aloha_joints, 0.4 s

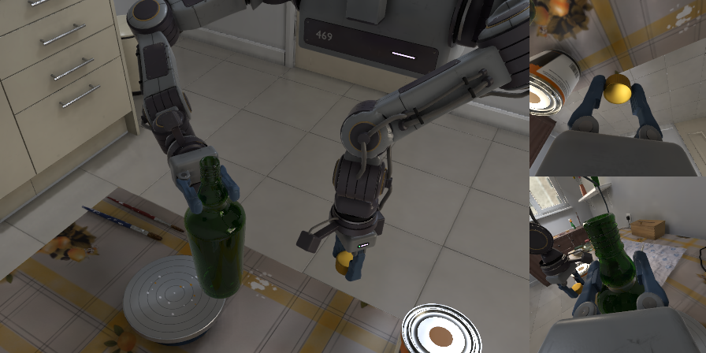R joints 71 45 82 94 -18 -10 75, 505 -48 289, 53 85 0, 85 -53 0, 43. L joints 110 15 48 93 52 -18 127, 406 133 158, -1 0 -100, -64 -76 1, 34. Torso joints 566. Base. Camera 931 306 793, -65 -40 -65, -53 85 -1
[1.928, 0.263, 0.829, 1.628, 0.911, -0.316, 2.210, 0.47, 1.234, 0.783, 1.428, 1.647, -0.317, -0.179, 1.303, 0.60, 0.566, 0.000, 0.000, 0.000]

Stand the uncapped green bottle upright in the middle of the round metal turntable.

[1.639, 0.126, 0.759, 1.401, 0.779, -0.190, 2.196, 0.00, 1.235, 0.818, 1.445, 1.440, -0.335, -0.348, 1.383, 0.46, 0.566, 0.000, 0.000, 0.000]
